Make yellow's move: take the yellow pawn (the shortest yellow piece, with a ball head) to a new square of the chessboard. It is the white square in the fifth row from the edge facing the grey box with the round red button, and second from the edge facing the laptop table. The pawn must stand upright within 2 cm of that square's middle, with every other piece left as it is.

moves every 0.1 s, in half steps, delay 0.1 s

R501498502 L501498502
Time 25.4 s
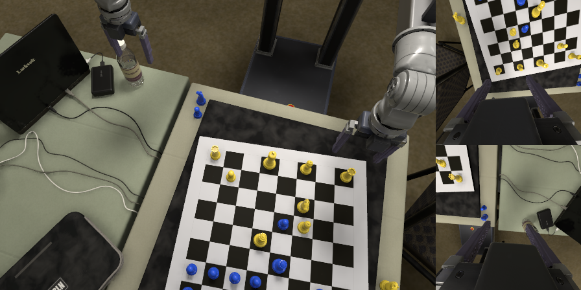C565 R439665392500600500404500529080e455602412 L574665321500600500404500529080e581602345

R511498491496500501500 L502498506496500501500
R527496476492500503493 L504498515490500503500
R549496459487498506500 L508496527484500505500
R565494443479496506492 L512494534479500506500
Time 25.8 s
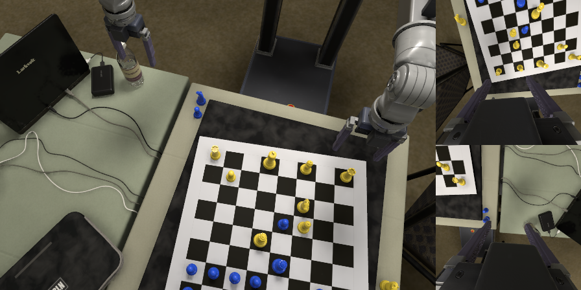C565 R444665387498600495404500529073e460602410 L575665324498600494404500529080e583602352

R576490435475496507500 L514490537475500507500
R581488428473498508495 L514488540473500508500
R581484425472498507500 L514484543472500510500
R583482424472496507495 L514480543472500510500
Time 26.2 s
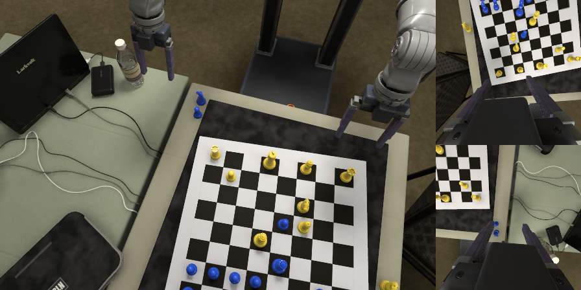C565 R460663372493597477404500527064e477602409 L577663332493597476404500529080e589602371

R584478426472496507500 L514478543472500510500
R584476426472498507495 L512474541473500508500
R583474424472498507500 L512472541471500508500
R580472427472496507495 L512468541471500508500
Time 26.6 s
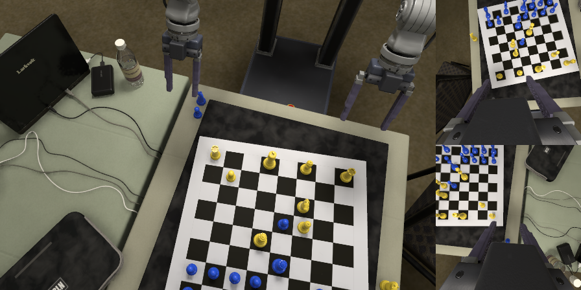C565 R477659357489590458403500525054e494602406 L580658340487589457404500529080e595602391

R581468428472496507500 L514466543472500510500
R581464428474496506496 L514462543473500508500
R579464429474496506500 L512460541473500508500
R573464432475496504500 L511460540473500508500
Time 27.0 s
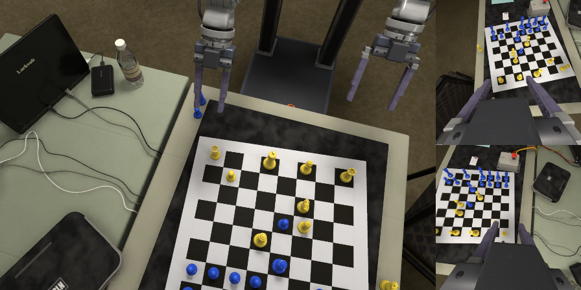C565 R492653343487582444403500523045e506602403 L582652348483580442404500529080e600602406

R565468441478498505500 L510464535477500506500
R551472455482498504500 L508470527481500505500
R532482472487498503500 L505480516488500504500
R514490489494500499497
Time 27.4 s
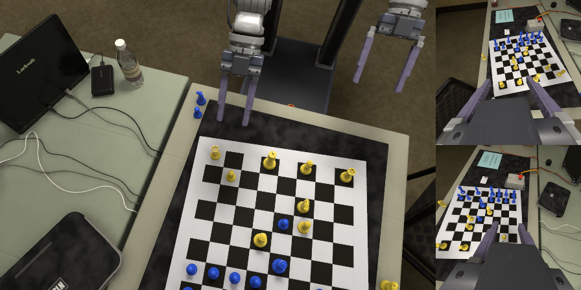C565 R505647332485572432402500521045e519602398 L584645355479569430404500529080e604602422

hold
R498498501500500500500
R498498501
hold
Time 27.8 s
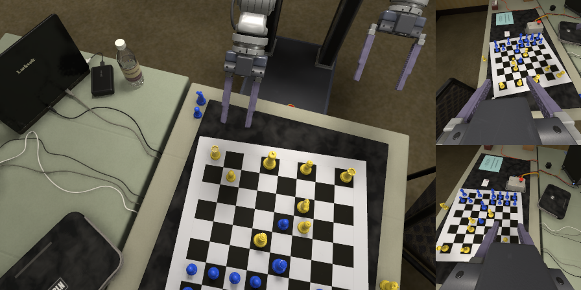C565 R505647331485572432402500521042e520602398 L584645355479568430404500529080e605602422

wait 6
R500504503e498506501 L498502501e500506503
R500512503e498514501 L498512501e500514503
R500522500e498526501 L501522502e501526502
R500532500e500534500 L501532502e501534502
R500540500e500542500 L500540500e500542500
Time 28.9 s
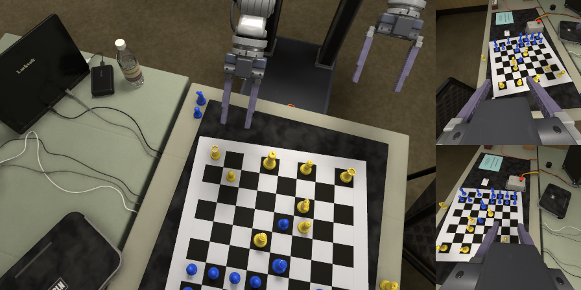C565 R505650331485572432402500521042e519606398 L584648355479568430404500529080e605606423

R500548500e499544498 L500548500e498544497
R500556500e498546494 L500556500e498546494
R501556502e498546494 L500556500e498546494
R501550502e499546498 L500550500e499546498
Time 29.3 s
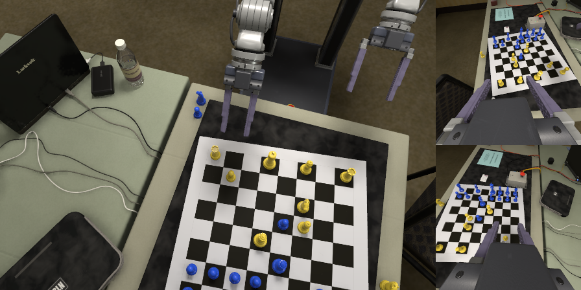C565 R505661331485573433402500521042e519616398 L584659355479569431404500529080e604616422

R500550500e500546500 L500550503496500501500e500546500
R500550500e499546498 L500550503e500546500
R498552501e499546498 L501552502e499546498
R500552503e499546498 L500552500e500546497
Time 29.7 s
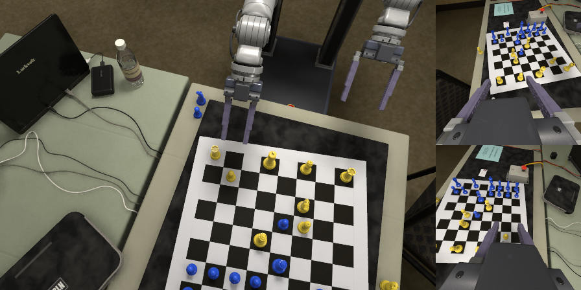C565 R505671331485573433402500521042e519626398 L584668355479569431404500529080e604626422

R500552500e499546498 L500552500e500546497
R500550500e499546498 L500552500e499546498
R500550500e500546500 L501552502e500546500
R501550502e500546500 L501550502e500546500
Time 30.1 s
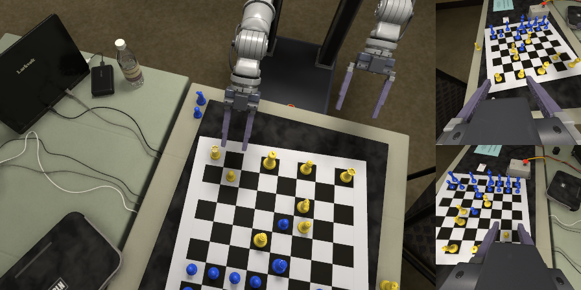C565 R505679331485573433402500521042e519634398 L584677355479570431404500529080e604634422

R501550502e500546500 L500550500e500546500
R500548500e500546500 L500548500e500546500
R500550500e499546498 L498552501e499546498
R500552500e499546498 L500552503e499546498
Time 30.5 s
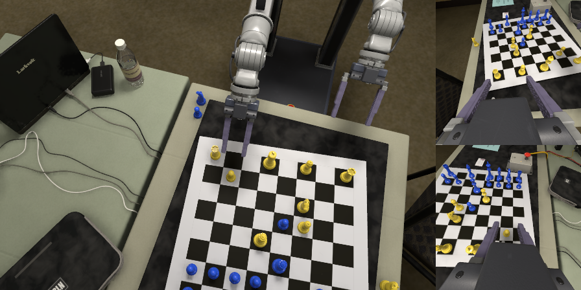C565 R505691331485573433402500521042e519646398 L584688355479569431404500529080e604646422

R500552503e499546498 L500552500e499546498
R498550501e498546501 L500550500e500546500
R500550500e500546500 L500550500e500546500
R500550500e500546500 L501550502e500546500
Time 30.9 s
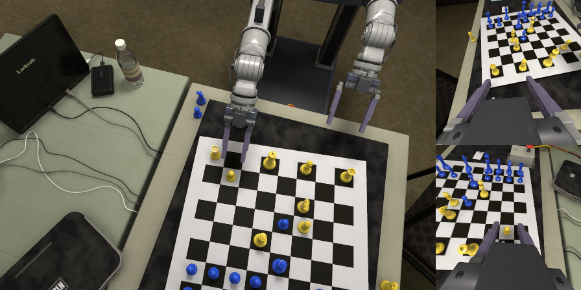C565 R505701331485573433402500521042e519656398 L584698355479569431404500529080e604656422

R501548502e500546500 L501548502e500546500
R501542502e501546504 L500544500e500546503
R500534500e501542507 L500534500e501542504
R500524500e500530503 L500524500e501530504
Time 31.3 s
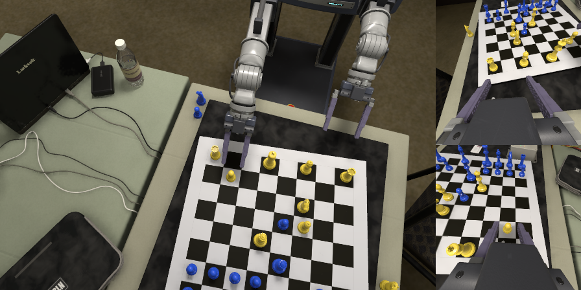C565 R505710331485572432402500521042e520666398 L584708355479569430404500529080e604666422

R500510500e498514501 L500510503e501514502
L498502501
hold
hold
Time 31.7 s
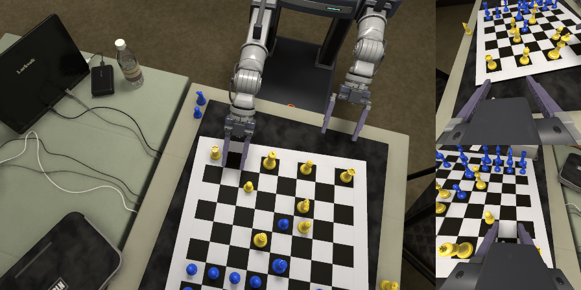C565 R505712331485572432402500521042e520667398 L584710355479568430404500529080e604667423

hold
R515496490497496500500
R534492478496494501500
R554494465496492501500
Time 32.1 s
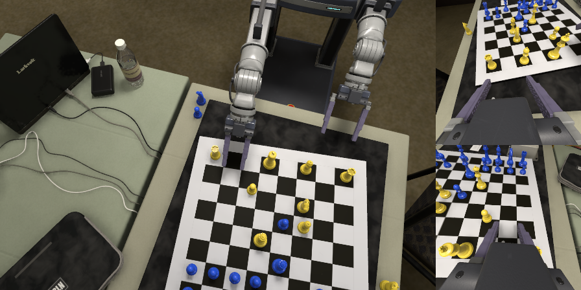C565 R507712330486571431402500520042e521667397 L584710355479568430404500529080e604667423

R563498460498490501500
R557502462503490500500
R543504471504492499500
R526502484 L501498502
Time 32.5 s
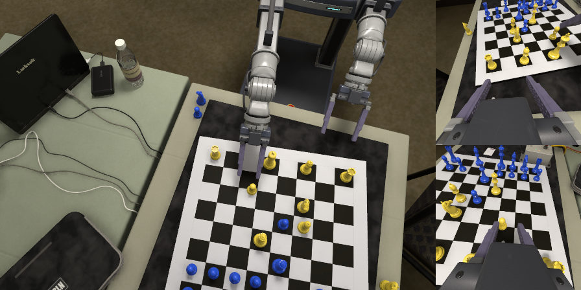C565 R518712322490571430401500514042e529668390 L584710355479568430404500529080e604668423

hold
hold
hold
R495512491509500498500
